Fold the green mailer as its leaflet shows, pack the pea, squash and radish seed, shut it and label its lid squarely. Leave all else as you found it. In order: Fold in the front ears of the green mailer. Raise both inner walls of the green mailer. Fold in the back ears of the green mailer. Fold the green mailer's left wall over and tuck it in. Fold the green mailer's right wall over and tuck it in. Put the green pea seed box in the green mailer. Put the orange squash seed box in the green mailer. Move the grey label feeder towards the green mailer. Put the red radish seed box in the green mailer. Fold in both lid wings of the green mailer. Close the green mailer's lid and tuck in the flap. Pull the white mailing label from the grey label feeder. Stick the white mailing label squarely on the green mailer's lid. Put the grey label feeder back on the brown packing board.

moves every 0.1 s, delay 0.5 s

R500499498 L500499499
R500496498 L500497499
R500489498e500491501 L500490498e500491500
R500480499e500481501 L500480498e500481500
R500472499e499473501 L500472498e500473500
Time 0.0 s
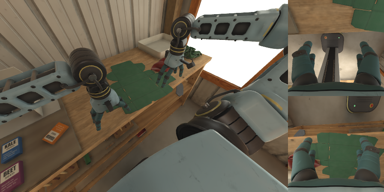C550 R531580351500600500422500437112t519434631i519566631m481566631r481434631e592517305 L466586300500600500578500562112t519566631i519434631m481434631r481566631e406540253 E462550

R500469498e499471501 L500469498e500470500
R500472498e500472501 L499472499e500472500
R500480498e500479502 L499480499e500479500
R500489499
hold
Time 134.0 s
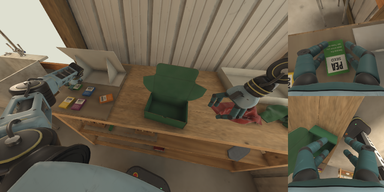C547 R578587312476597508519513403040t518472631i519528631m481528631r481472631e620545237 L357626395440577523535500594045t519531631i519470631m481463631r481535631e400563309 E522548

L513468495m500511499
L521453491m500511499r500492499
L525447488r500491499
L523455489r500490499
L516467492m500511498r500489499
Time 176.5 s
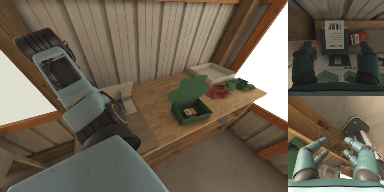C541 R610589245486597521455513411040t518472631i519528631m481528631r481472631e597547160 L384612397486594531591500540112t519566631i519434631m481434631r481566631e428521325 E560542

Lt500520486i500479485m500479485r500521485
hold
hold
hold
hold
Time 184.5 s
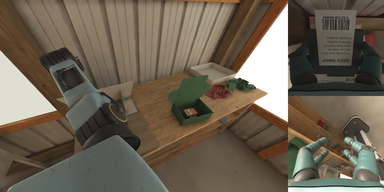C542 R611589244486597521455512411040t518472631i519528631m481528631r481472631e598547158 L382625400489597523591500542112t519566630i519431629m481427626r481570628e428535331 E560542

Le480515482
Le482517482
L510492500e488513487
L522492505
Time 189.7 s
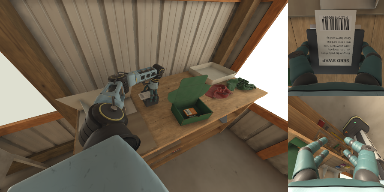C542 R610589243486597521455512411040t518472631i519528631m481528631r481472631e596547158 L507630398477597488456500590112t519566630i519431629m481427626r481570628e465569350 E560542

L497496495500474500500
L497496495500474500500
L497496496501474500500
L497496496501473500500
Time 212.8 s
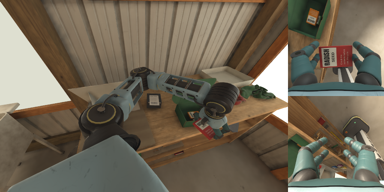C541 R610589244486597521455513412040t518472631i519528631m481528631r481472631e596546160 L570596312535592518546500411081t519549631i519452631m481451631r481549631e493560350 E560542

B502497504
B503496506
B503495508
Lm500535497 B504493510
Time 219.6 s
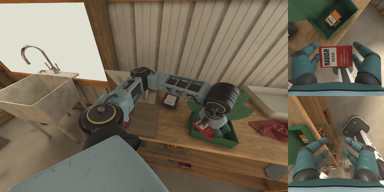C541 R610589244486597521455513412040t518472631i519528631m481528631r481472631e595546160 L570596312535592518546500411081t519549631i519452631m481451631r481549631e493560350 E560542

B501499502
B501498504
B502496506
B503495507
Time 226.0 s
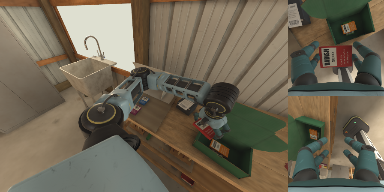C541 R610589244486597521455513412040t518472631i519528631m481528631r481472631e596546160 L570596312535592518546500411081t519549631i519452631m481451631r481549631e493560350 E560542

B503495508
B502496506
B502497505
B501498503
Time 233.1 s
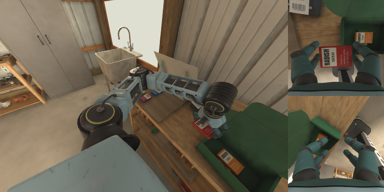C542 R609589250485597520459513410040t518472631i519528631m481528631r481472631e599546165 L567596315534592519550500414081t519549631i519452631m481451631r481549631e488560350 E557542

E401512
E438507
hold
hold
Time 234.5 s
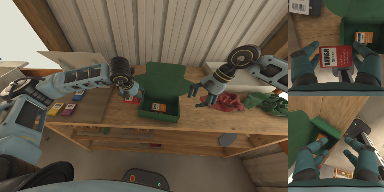C548 R560587327475597503539513409040t518472631i519528631m481528631r481472631e616544262 L484595340509592538598500479081t519549631i519452631m481451631r481549631e405558305 E510548

L562527508
L551538508
L534547507501501499500
L518551506
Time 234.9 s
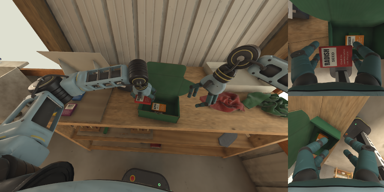C548 R560588326475597502539513409040t518472631i519528631m481528631r481472631e616544262 L503599343509593537597500477081t519549631i519452631m481451631r481549631e423560313 E510548

L507546504501501499500
L501538502t500506500i500494500m500535498r500465498
L499525500t500511500i500488500m500529502r500471502
L499514499t500510500m500527503r500473503
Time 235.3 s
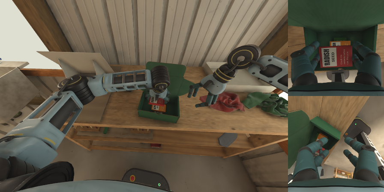C548 R560588326475597503539513409040t518472631i519528631m481528631r481472631e616544262 L520611346508592537597501476081t519549631i519452631m481451631r481549631e439563315 E510548

Lm500525503r500475503
Lm500524502r500478502
Lm500522501r500480501
Lm500520501r500482501
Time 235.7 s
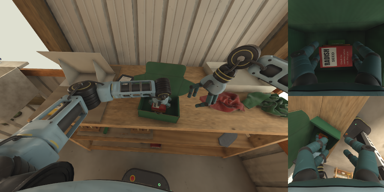C548 R560587326475597503539513409040t518472631i519528631m481528631r481472631e616544262 L522622347509592538597500476092t519554631i519446632m481450632r481549632e441568313 E510548

Lm500518501r500484501
Lm500516501r500486501
Lm500514501r500488501
Lm500512501r500490501
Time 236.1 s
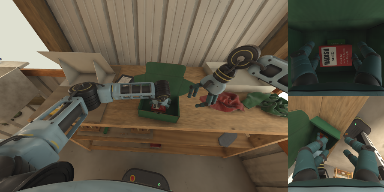C547 R560588327475597503539513409040t518472631i519528631m481528631r481472631e616545262 L522622347509592538597500476104t519560631i519440631m481450634r481549634e441569314 E510548

L499502500m500511501r500492501
Lm500509501r500493501
Lm500507500r500495500
Lm500505500r500497500
Lm500504500r500498500
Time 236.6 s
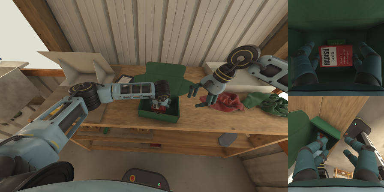C547 R560588327475597503539513409040t518472631i519528631m481528631r481472631e616544262 L522623347509592538597500476104t519560631i519440631m481449634r481551634e441569314 E510548

Lm500502500r500499500
Lm500501500r500501499
Lm500499500r500502499
Lm500492498r500507498
Lt500501500m500491498r500508499
Lt500503500i500497500m500491498r500508499
Lt500505500i500495500m500492499r500507499
Lt500505500i500495500m500494500r500506500
Lm500496500r500504500
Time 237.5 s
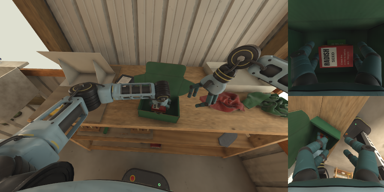C548 R560587326475597503539513409040t518472631i519528631m481528631r481472631e616544262 L522623347509592538597500476104t519560631i519440631m481446633r481555632e441569313 E510548

hold
hold
hold
R498496505497501496500t500505500i500495500m500495500r500505500 L499479498t500494500i500506500m500506500r500494500
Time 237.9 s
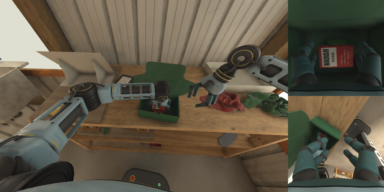C548 R560587326475597503539513409040t518472631i519528631m481528631r481472631e616544262 L522623347509592538597500476112t519564631i519436631m481437631r481563631e441569313 E510548

R497493511494503493500 L497459496t500487500i500512500m500513500r500488500
R497490517492504490500t500501500i500498500m500499500r500501500 L489442494500497500500t500488500i500511500m500512500r500488500
R496489519491505489500t500506498i500490497m500491498r500509498 L477438491500494499500t500488500i500511500m500511500r500489500
R497488520492506489500t500501500i500499500m500499500r500501500 L460444490499488499500t500488500i500511500m500511500r500489500
R497488519493507490500 L445453490499483499500t500488500i500511500m500512500r500489500
R499487518494508491500m500502501 L434463490499479499500t500488500i500510500m500511500r500489500
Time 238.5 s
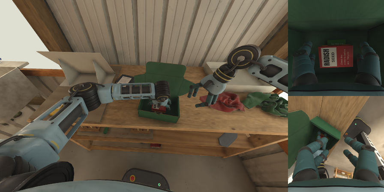C548 R560587327476597501539511409035t518475631i519526631m481526631r481474631e614544264 L522621347509592538597500476109t519563631i519437632m481437631r481563631e441567314 E510548

R500487518496509493500 L428469491499476499500t500488500i500510500m500511500r500489500
R502486517498511494500 L426472491499475498500t500488500i500511500m500511500r500489500
R503486517500513496500 L427471493499473498500t500488500i500511500m500512500r500489500e447487484
R504485516502514497500 L434464499500468496500t500495500i500511500m500512500r500488500e455473485
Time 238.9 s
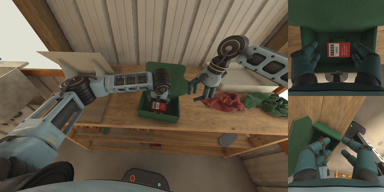C548 R560584333486599493535498406026t518478631i519521630m481521630r481479630e607540273 L515603345508592538598499482079t519546631i519451632m481452631r481549632e433560314 E510548

R504486516503515498500 L445455507500462494500t500495500i500512500m500510500r500489500e467458486
R505487516504515498500 L465445517501456491500t500496500i500506500m500506500r500494500e487448492
R505488517504516498500 L484438527502452488500t500499499i500503499m500501499r500498499e507442497
R504489518504516498500 L499435535502449487500t500495499i500507498m500507498r500493498e523441500
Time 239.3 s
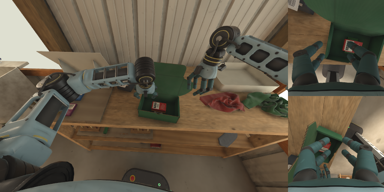C548 R561580339493599490523491403030t518477631i519523631m481523631r481477631e601537278 L492593342500592539599496510048t519529631i519465632m481467631r481534632e417557311 E510548

R502491519503515497500 L509439540501448486500t500499500i500503500m500502500r500498500e537446503
R500494520502514497500 L516459544493450486500r500499500e548463507
R498496520501513496500 L521483547485453485500e558485512
R496497520501512496500 L523511546477461484500m500499500
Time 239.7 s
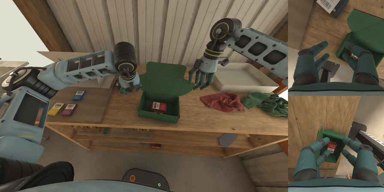C548 R562576344494600493509494401030t518477631i519523631m481523631r481477631e598535280 L479580345492592538589489543034t519524631i519474632m481475631r481525632e410544308 E510548

R496498518501511496500 L523529542474470485500
R496499514501508497500 L518532531478480487500
R498499508 L512526519485487491500
R498499503501503499500 L506515509
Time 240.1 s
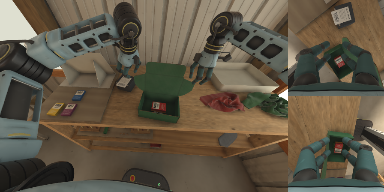C547 R562574351496600497492496400030t518477631i519523631m481523631r481477631e593534283 L481564359487596527547482586029t519523631i519477631m481477631r481523631e423531310 E510548

hold
hold
hold
L500501499
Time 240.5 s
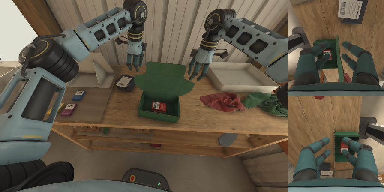C548 R561573356499600497482497402030t518477631i519523631m481523631r481477631e587533286 L488571369497600500520501598030t519523631i519477632m481477631r481523631e440535313 E510548

hold
hold
R500499498
R500499497 L499500497
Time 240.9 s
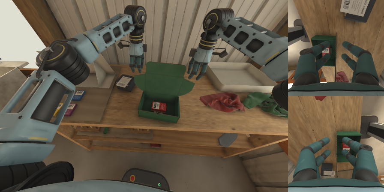C548 R561573357500600498480498402030t518477631i519523631m481523631r481477631e586533287 L488573370499600497517503598030t519523631i519477632m481477631r481523631e442536313 E510548

R499499497
L499500497
R499499498
hold
hold
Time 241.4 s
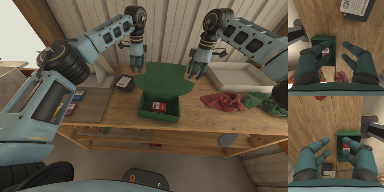C548 R561573357500600498480498402030t518477631i519523631m481523631r481477631e586533286 L488573370499600497517503598030t519523631i519477632m481477631r481523631e442536313 E510548

R500510498t500505500i500495500m500495500r500504500 L500510498t500495500i500505499m500505500r500495500
R500520498 L500521498
R500530498t500501500i500498500m500498500r500502500 L499530497t500499500i500503499m500501500r500499500
R500534498t500507498i500490497m500490497r500509498 L499533498t500493498i500512497m500511497r500489497
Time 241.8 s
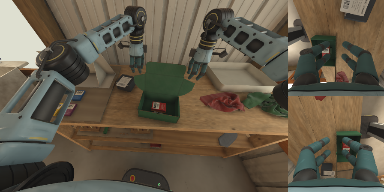C548 R561573356500600498480498402030t518477631i519523631m481523631r481477631e586533286 L488573370499600497517503598030t519523631i519477632m481477631r481523631e441536313 E510548

R499535498t500501500i500499500m500499500r500502500 L499535498t500499500i500500501m500501500r500499500
R499533497t500504500i500496500m500496500r500504500 L499533498t500494498i500508497m500509497r500491497
R500524497t500503501i500497501m500498501r500503501 L499525497t500498501i500502501m500502501r500498501
Rt500504501m500497501 Lt500497501
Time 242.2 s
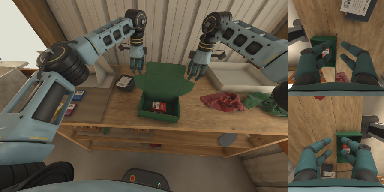C548 R561578356500600498480498402022t518481631i519519631m481519631r481480631e588535286 L489578370499600497517503598022t519519631i519481631m481481631r481519631e440538314 E510548

Rt500505500i500496500m500496500r500504500 Lt500498501i500501502m500501502r500499502
Rt500506500i500495500m500495500r500504500 Lt500496500i500503501m500503501r500497501
Rt500506499i500495500m500495500r500504500 Lt500495500i500504500m500504500r500496500
Rt500506500i500495500m500495500r500504500 Lt500496500i500505500m500505500r500495500
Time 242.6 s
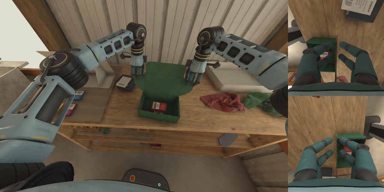C548 R561588356500600498480498402013t518485631i519515631m481515631r481485631e590539286 L488588370499600497517503598010t519514630i519488629m481487629r481512629e437543314 E510548

Rt500501500i500498500m500495500r500504500 Lt500495500i500505500m500505500r500495500
Ri500500499m500501500r500504501 Lt500500501i500505500m500505500r500498500
Rt500502499i500498499m500498499r500502500 Lt500494497i500509496m500509496r500491496
Rt500513494i500484492m500484492r500514493 Lt500484491i500523486m500522486r500476486
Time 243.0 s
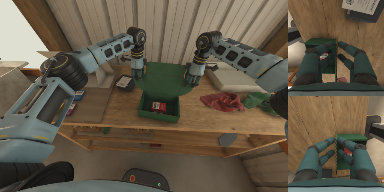C548 R561589356500600498480498402001t518492631i519509631m481510631r481490631e590540286 L488589370499600497517503598003t519510631i519490631m481490631r481510631e437544315 E510548

R499500499t500521488i500470482m500470481r500527482 Lt500476484i500534474m500533475r500465474
Rt500526483i500462472m500462472r500534473 Lt500475484i500535472m500534473r500464472
Lt500476485i500534473r500465473
Lt500477485
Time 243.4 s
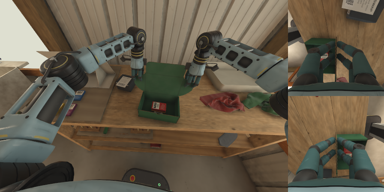C548 R561589356500600498480498402000t518493631i519509631m481509631r481493631e590540286 L488589370499600497517503598000t519508631i519493631m481493631r481508631e437544315 E510548

Rm500464473
R499499498500501500500 L500499498500499500500
R499499496498506500500 L499499496499494500500
R498499493497513501500 L499499494497487500500
R497499490495523502500 L499499490494478500500
R495499487493531504500 L499499486492469499500
R493500484491540506500 L500500482490461498500
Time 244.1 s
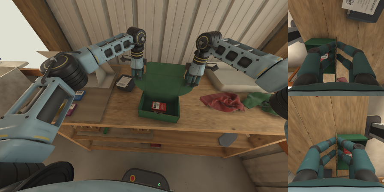C548 R561589356500600498480498402000t518495630i519507631m481507631r481495630e590540286 L488589370499600497517503598000t519507630i519494631m481494630r481507630e437544315 E510548

R491500482490546509500 L501500480488454496500
R489500482490550512500 L503501480486450493500
R488500484491552514500 L505501480486448491500
R486500487493553515500e524507484 L508500482487447489500
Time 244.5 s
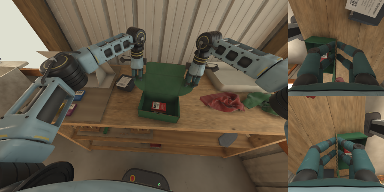C548 R561589354498600495467494406000t518495630i519507631m481507631r481495630e591540286 L488589368500600494503506600000t519507630i519494630m481494630r481507630e437544315 E510548

R485500489495553514500e525503482 L510500483490447489500
R484500491497551511500t500523485m500463471 L511500485493449491500
R483500493499549507500 L512500487496451493500t500478487i500535472m500535473r500466474
R483499495500546505500 L513499489498454495500
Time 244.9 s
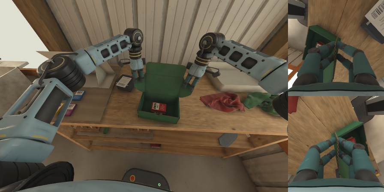C548 R557590349483598489425480437000t519496630i519508631m481507631r481495630e595542283 L489590362512598484453520586000t519506629i519494630m481494630r481506630e431546314 E510548

R485500496501541504500 L512500490499459495500
R488504492508529507500 L508504488504471490500
R492508486515516509500 L502508484510484486500
R494511480521506507500 L498511480516494486500
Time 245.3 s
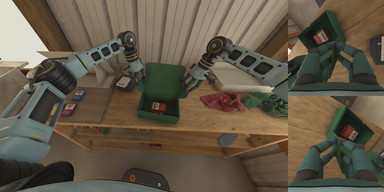C548 R553590346469595499406469485000t519496630i519508631m481508631r481495629e603542278 L493590358529595487418531548000t519506629i519493631m481493631r481506630e421549312 E510548

R495513478523501503500t500522487i500462471r500532476 L496513478520499489500t500479488m500536471r500467476
R496515478523500499500 L496514478521501492500
R496516479522499498500 L496515479522501494500
R496516481521499497500 L497516481521501494500
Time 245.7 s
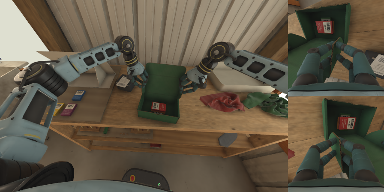C548 R549591345466593516408464517000t519496629i519509631m481508631r481495629e609542271 L496591355538593502409537518000t519506629i519493631m481493631r481506629e413550309 E510548

R496516484519499497500 L498515483519501495500
R497512488515499498500 L499512487514501496500e484503487
R498509492510499499500 L499508491509501497500e490503491
Ri500461470m500462470r500531477 L500504494e494500495
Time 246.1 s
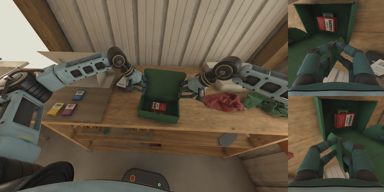C547 R548594340466586538409459509000t519496629i519509632m481508631r481496629e617545261 L495595350546586523412540525000t519506629i519493631m481493631r481505629e401554303 E510548

R499503497
Lt500480489i500537471m500537470r500468477
hold
hold
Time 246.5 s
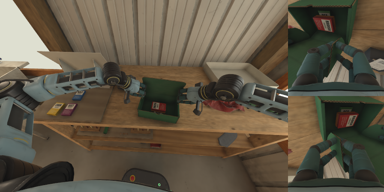C547 R547598336468578553408461501000t518496629i519509632m481508631r481496629e620548255 L494598346549578537414539533000t519505629i519493631m481493631r481506629e395555298 E510548

Rt500521488i500461469 L500500499500502502500t500485492i500530479m500530479r500475484
L500500500500503503500t500495498i500511495m500511495r500491496
Lt500501500i500499500m500499500r500501500
L500500500500502502500t500503500i500497500m500497500r500503500
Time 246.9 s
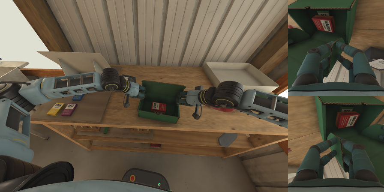C548 R547599335468577555408461500000t518496630i519509632m481508631r481496629e621548254 L494599345550577539414539533000t519506629i519493631m481493631r481506629e394556297 E510548

Lt500505500i500496500m500495500r500504500
L500499499t500514501i500487499m500486499r500513501
L498491492t500516502i500489500m500489500r500515501
Ri500461468m500462469r500530478 L496482483t500515501r500513501
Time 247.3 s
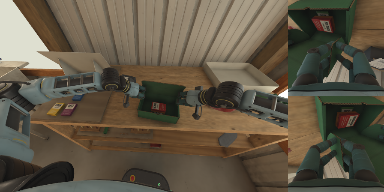C547 R547599335468577555408461501000t518496630i519509632m481508631r481496629e621548254 L494599345549578538414537535000t519507629i519491632m481492631r481507630e395555298 E510548

L494474476t500506501r500504501
L491471474t500505500i500493500m500493500r500506500
L477476481497499499500t500514500i500481500m500481500r500516500
L464483490493498496500t500525500i500471500m500471500r500528500
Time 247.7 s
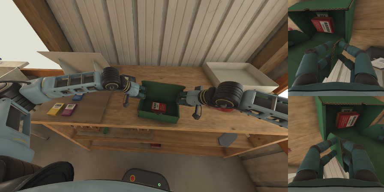C547 R546599335467577554408461500000t518496630i519509632m481508631r481496629e621548254 L494599345549579538414536536022t519520630i519481631m481481631r481518631e395555298 E510548

L462492500485496492500t500522500i500475499m500474499r500525500
L469498507478494488500i500484499m500484499
L480502511473492484500
L489504513470491483500m500497500
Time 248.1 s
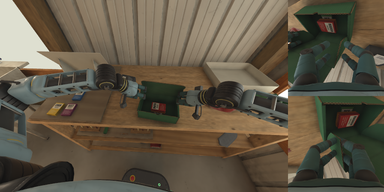C547 R546599335467577554408461500000t518496630i519509632m481508631r481496629e621548254 L490590338549579537414537535051t519535631i519468632m481468632r481532631e391552295 E510548

L493505513469490482500
Rt500520489i500460467m500461468r500530479 L496506513469490482500
L498506512469490482500
L499507512469490482500
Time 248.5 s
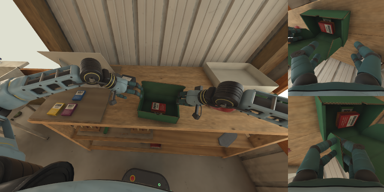C547 R547599335467577554408461500000t518496630i519509632m481508631r481496629e621548254 L481590339557579523418553520088t519552631i519448631m481448631r481552631e385553287 E510548

L499507512468490482500
L499508512468490482500
L500508511469490482500
L500509511469490482500e510513510
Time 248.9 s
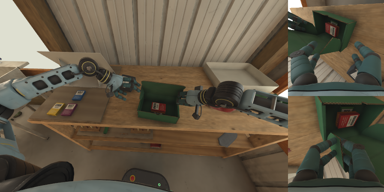C547 R547599335467578554408461500000t518496630i519508632m481508631r481496629e621548254 L480591342568573507427569495089t519553631i519447631m481447631r481553631e385555287 E510548

L501509511469490482500
L502509510469490482500
L504510510469490482500
Ri500460466m500461467r500529480 L507511509470491482500
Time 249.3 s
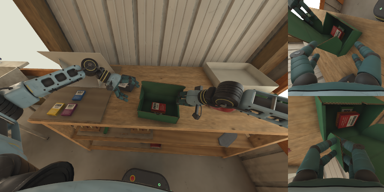C547 R547599335467578554408461500000t518496630i519508632m481508631r481496629e621548254 L480593346581558492443574463089t519553631i519447631m481447631r481553631e388559290 E510548

L514514506474492485500
L521516502480494488500
L521514499486495492500
L517510498
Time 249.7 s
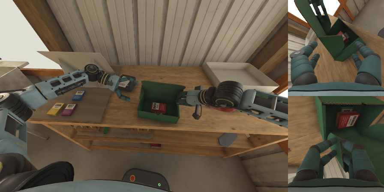C547 R547598335468578554408461500000t518496630i519508632m481508631r481496629e621548254 L481595349591538485462566435089t519553631i519447631m481447631r481553631e391564292 E510548

L510505498
L505502499
hold
hold
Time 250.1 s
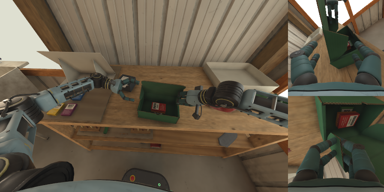C547 R547598335468578554408461500000t518496630i519508631m481508631r481496629e621548254 L486599350597520485476553418089t519553631i519447631m481447631r481553631e395570294 E510548

Rt500519490 L500500499500500500500
hold
hold
hold
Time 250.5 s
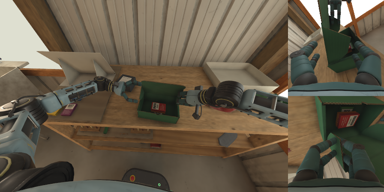C547 R547598335467578554408461500000t518496630i519508631m481508631r481496629e621548254 L488601350597518486479550416089t519553631i519447631m481447631r481553631e396571295 E510548

Ri500460465m500461466r500528481 L501499500
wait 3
Rt500517492i500462468m500463470r500525484 L506500497t500499500i500501500m500501500r500499500
Rt500513495i500466475m500467476r500519490 L511500495500501500500
Rt500511496i500470479m500471480r500515493 L517500493
Rt500510496i500473482m500474482r500512494 L518500493t500494500i500505500m500506500r500495500
Rt500509497i500476485m500476485r500510496 L514499494500501500500t500488500i500512500m500512500r500488500
